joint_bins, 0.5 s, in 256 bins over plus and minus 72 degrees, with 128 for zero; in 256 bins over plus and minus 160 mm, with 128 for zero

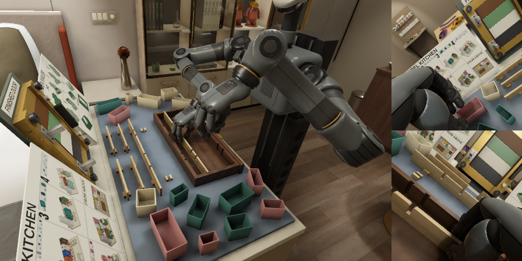R joints 61 49 -83 130 21 -84 98, 482 -5 52, 9 3 -100, 99 5 9, 4, tips 16 36 123, 24 57 125, 6 56 124, -13 42 57. L joints 40 71 -7 120 68 -97 41, 553 303 310, 0 0 -100, -100 0 0, 15, tips 17 -31 123, 25 -63 124, 6 -63 125, -13 -41 66. Torso joints 663. Base. Camera 826 705 632, -41 -72 -56, -89 45 7

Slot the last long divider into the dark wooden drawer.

134 131 135 131 140 125 125 32 128 124 128 128 131 128 128 133 128 128 127 132 129 128 128 128 128 128 128 42 128 128 128 128 128 128 128 128 128 128 128 128 127 128 128 128
